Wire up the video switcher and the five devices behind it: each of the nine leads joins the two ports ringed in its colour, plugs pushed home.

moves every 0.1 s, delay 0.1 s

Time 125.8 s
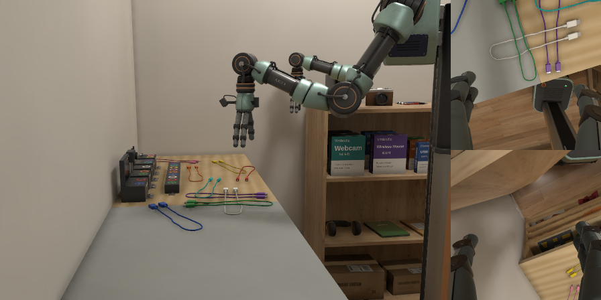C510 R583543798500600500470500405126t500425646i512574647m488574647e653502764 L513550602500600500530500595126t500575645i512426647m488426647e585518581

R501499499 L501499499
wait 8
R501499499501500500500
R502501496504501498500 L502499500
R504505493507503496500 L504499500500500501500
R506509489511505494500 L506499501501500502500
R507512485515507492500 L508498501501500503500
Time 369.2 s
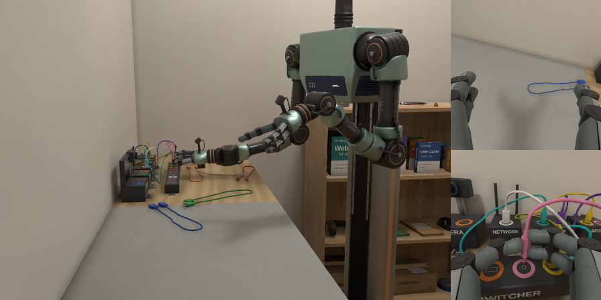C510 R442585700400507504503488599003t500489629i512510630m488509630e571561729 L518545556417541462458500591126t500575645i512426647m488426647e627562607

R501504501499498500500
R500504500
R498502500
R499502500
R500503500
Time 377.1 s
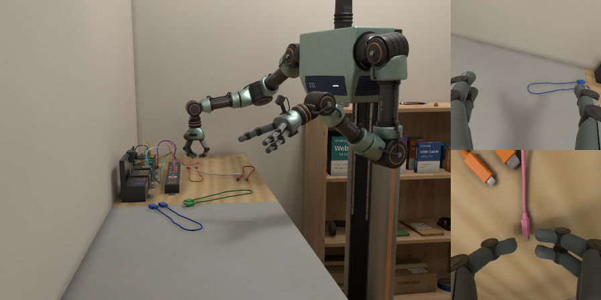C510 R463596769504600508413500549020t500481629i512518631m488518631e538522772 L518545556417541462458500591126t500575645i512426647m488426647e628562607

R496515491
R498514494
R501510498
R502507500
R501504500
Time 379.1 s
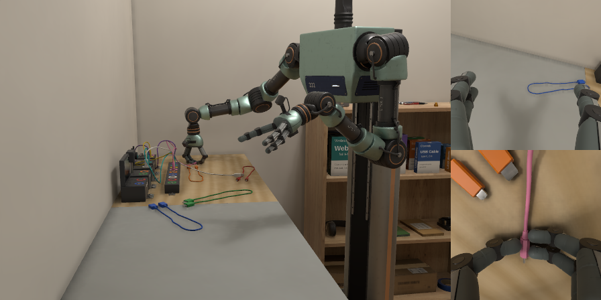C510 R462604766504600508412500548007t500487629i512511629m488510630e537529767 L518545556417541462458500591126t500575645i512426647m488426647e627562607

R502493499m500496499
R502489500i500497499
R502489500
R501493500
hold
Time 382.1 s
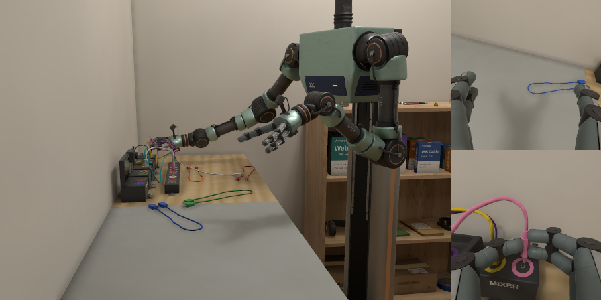C510 R410579752402509482481488597003t500489629i512509630m488509631e540540757 L518545556417541462458500591126t500575645i512426647m488426647e627562607

R501500500499500501500
hold
hold
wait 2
R502497499
hold
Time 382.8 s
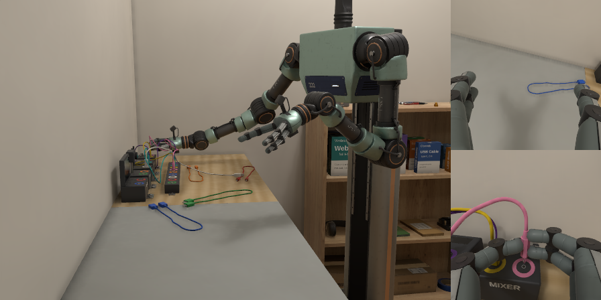C510 R410579752402508482481488598003t500489629i512509630m488509631e540540756 L518545556417541462458500591126t500575645i512426647m488426647e628562607

hold
hold
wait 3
R502498499
hold
hold
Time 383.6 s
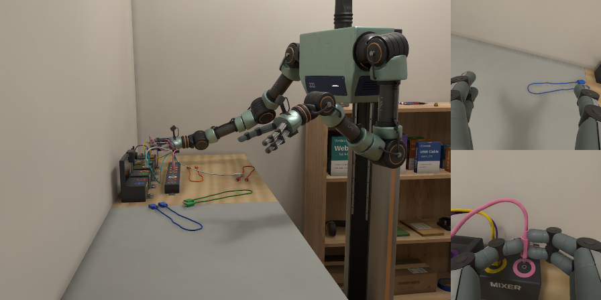C510 R411579752402508482481488598003t500489629i512509630m488509631e540540756 L518545556417541462458500591126t500575645i512426647m488426647e627562607

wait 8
R501500500
R502502500
R502503499
R502502500
R500501500
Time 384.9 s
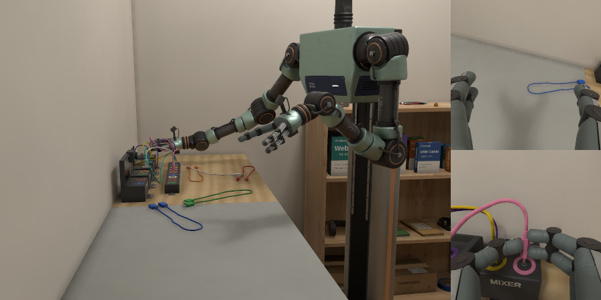C510 R411580752402508482481488598003t500489629i512509630m488509631e539541755 L518545556417541462458500591126t500575645i512426647m488426647e627562607

R500501499
R500502499
R502502499
R502500499
hold
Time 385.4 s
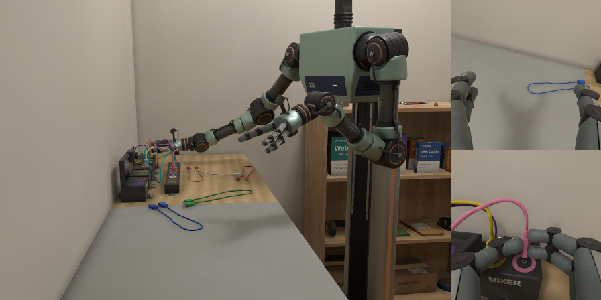C510 R410582752402508482481488598003t500489629i512509630m488509631e539541754 L518545556417541462458500591126t500575645i512426647m488426647e627562607

hold
R501501500499500500500
R502503499
R502505499
R502505499
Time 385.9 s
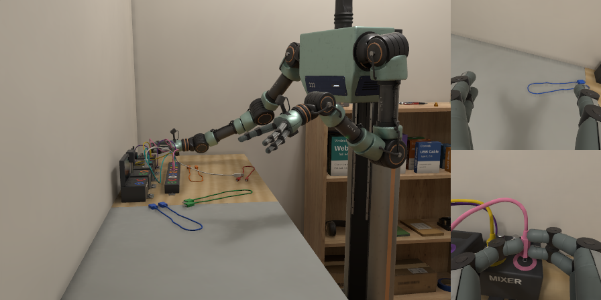C510 R411583752402508482481489598003t500489629i512509630m488509631e538542753 L518545556417541462458500591126t500575645i512426647m488426647e627562607

R501505499i500483489m500481488
R502506500
R502507500
R501508500
R502508500
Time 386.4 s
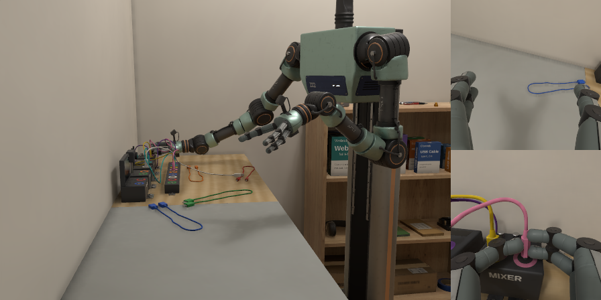C510 R410584752402507482481489598003t500489629i512509631m488509631e536542751 L518545556417541462458500591126t500575645i512426647m488426647e627562607

hold
hold
hold
R502506499
R502508499
R502509499499501499500
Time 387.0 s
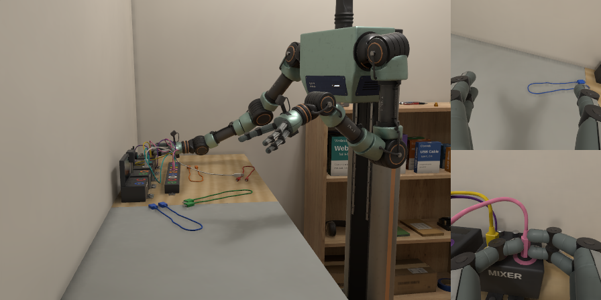C510 R410585752402507482481489598003t500489629i512509631m488509631e536542751 L518545556417541462458500591126t500575645i512426647m488426647e627562607

R502511499
hold
hold
hold
R501505500
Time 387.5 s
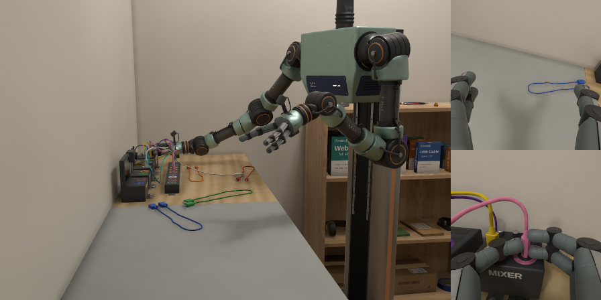C510 R410585752402507482482489598003t500489629i512509631m488509631e535542750 L519545556417541462458500591126t500575645i512426647m488426647e627562607

R502500500
R501497499
R501496499
hold
hold
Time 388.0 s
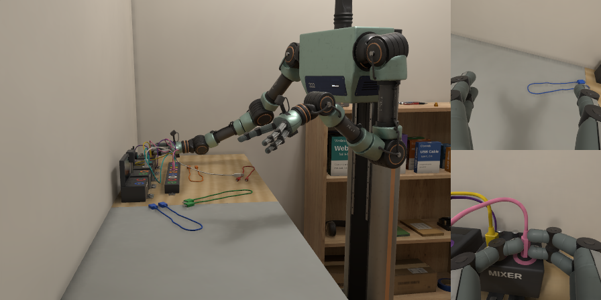C510 R410585752402508483482490598003t500489629i512509631m488509631e538542752 L518545556417541462458500591126t500575645i512426647m488426647e627563607

R502497498
R502498498t500514489i500488492m500487491
Rt500503496i500499497m500498497
R503498499t500494500i500506499m500506499
R506497500t500493501i500507500m500507500
R510496501t500493501i500507501m500507500
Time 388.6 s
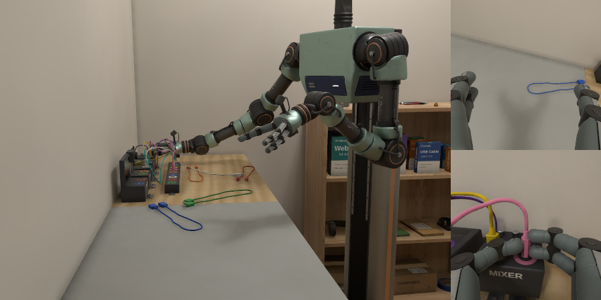C510 R411584752402508483482490598009t500486628i512513630m488512630e538542753 L518545556417541462458500591126t500575645i512426647m488426647e628562607

R516494503t500497501i500504501m500504501
R520490504i500501500m500501500
R515486502
R506482500
R501479499
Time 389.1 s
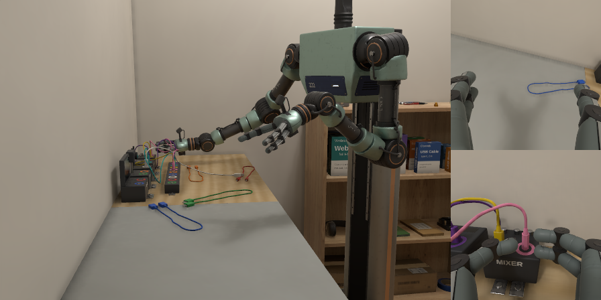C510 R418580753402508483482490598018t500482630i512517630m488517631e546539762 L518545557417541462458500591126t500575645i512426647m488426647e628562607

R501477499
R501476500
R502477500
R502482500
R501487499
